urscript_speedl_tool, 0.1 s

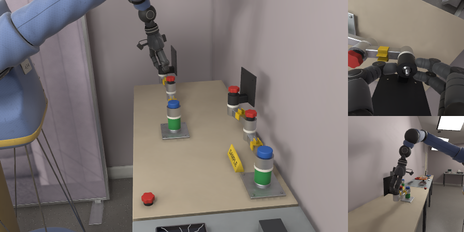R -66 533 1588, 21 97 9, -35 -1 94, 32, tips 0 -28 158, 15 27 160, -15 26 160. Base. Camera 712, -1 44 90, 100 3 0

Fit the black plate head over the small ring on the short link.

speedl(in_tool([0.000, 0.000, 0.000, 0.00, 0.00, 0.00]), a=5)
rq_move(193)
set_thumb([0.000, -0.015, 0.001])
set_index([0.000, 0.021, 0.001])
set_middle([0.000, 0.024, 0.004])
set_base([0.000, 0.000, 0.00])
